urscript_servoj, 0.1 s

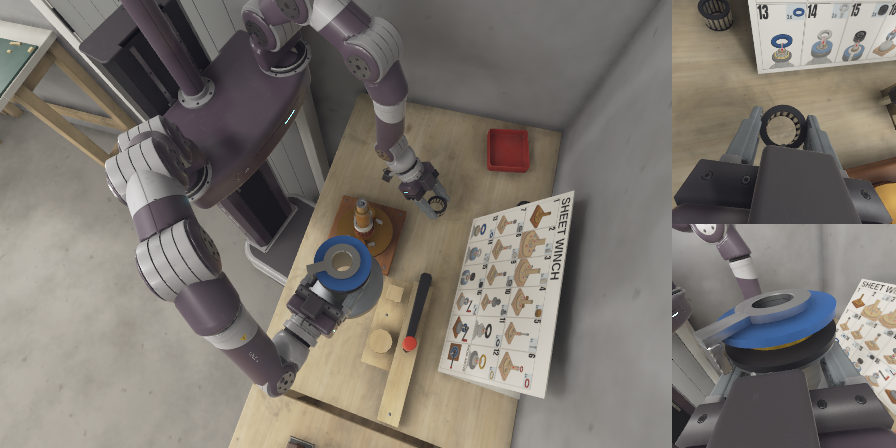R joints 28 53 20 79 -116 -98 24, 465 -175 319, 2 100 -8, 100 -2 1, 74. L joints -5 46 56 75 0 -42 0, 530 149 67, 70 -6 -71, -8 -100 0, 51. Torso joints 889. Base. Camera 619 -305 1033, -28 26 -92, 84 54 -11
servoj([0.4833, 0.9189, 0.3547, 1.3762, -2.0173, -1.7072, 0.4263]) # right
rq_move(54) # right
servoj([-0.0819, 0.8020, 0.9814, 1.3048, -0.0059, -0.7303, 0.0046]) # left
rq_move(116) # left
set_torso([0.889])
set_base([0.000, 0.000, 0.0000])

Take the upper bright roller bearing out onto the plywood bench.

servoj([0.4844, 0.9149, 0.3553, 1.3801, -2.0166, -1.7133, 0.4251]) # right
rq_move(79) # right
servoj([-0.0794, 0.9397, 0.9676, 1.2005, 0.0013, -0.7488, 0.0032]) # left
rq_move(143) # left
set_base([0.000, 0.000, 0.0001])
